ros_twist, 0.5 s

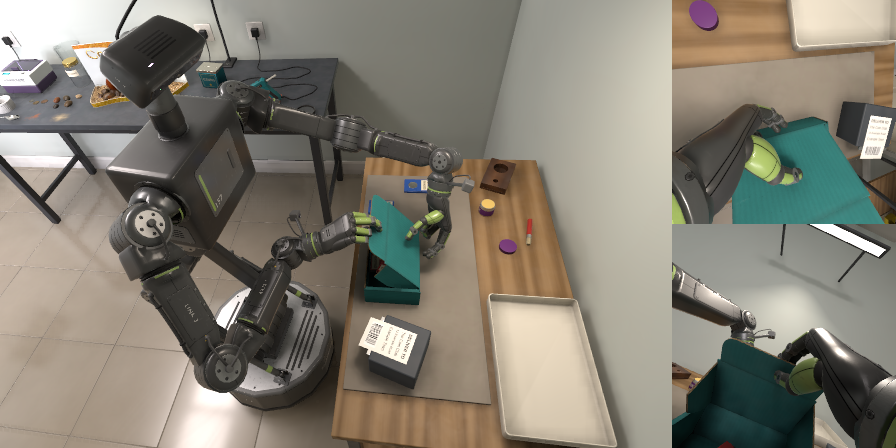R 461 24 1007, 80 44 -40, 42 7 90, 0, tips 16 38 124, 24 53 125, 6 52 124, -10 42 56, -22 41 51. L 569 59 919, -53 -70 -47, -60 -8 80, 70, tips 15 -4 124, 23 -89 125, 6 -89 125, -10 -40 66, -21 -39 60. Base. Camera 607 -579 1764, -24 60 -76, 96 27 -9

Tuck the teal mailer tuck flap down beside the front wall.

right_twist: {linear: {x: -0.012, y: -0.002, z: -0.013}, angular: {x: 0.06, y: -0.42, z: 0.00}}
right_gripper: {position: 0.001}
right_thumb: {thumb_x: 0.000, thumb_y: 0.000, thumb_z: 0.000}
right_index: {index_x: 0.000, index_y: 0.000, index_z: 0.000}
right_middle: {middle_x: 0.000, middle_y: -0.003, middle_z: -0.003}
right_ring: {ring_x: 0.000, ring_y: 0.000, ring_z: 0.000}
right_little: {little_x: 0.000, little_y: 0.000, little_z: 0.000}
left_twist: {linear: {x: -0.011, y: -0.028, z: -0.014}, angular: {x: 0.00, y: 0.00, z: 0.00}}
left_gripper: {position: 0.070}
left_thumb: {thumb_x: 0.000, thumb_y: 0.000, thumb_z: 0.000}
left_index: {index_x: 0.000, index_y: 0.000, index_z: 0.000}
left_middle: {middle_x: 0.000, middle_y: 0.000, middle_z: 0.000}
left_ring: {ring_x: 0.000, ring_y: 0.000, ring_z: 0.000}
left_little: {little_x: 0.000, little_y: 0.000, little_z: 0.000}
cmd_vel: {linear: {x: 0.000, y: 0.000}, angular: {z: 0.000}}
